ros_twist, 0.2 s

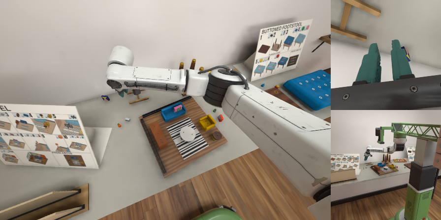R 958 242 107, 27 23 -94, -64 77 0, 21. Base. Head -20 57. Camera 508 171 559, 51 -18 -84, -34 -94 0

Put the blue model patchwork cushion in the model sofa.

twist: {linear: {x: 0.000, y: 0.000, z: 0.000}, angular: {x: 0.00, y: 0.00, z: 0.00}}
gripper: {position: 0.021}
cmd_vel: {linear: {x: 0.121, y: 0.125}, angular: {z: 0.00}}
head: {pan: 0.00, tilt: 0.00}
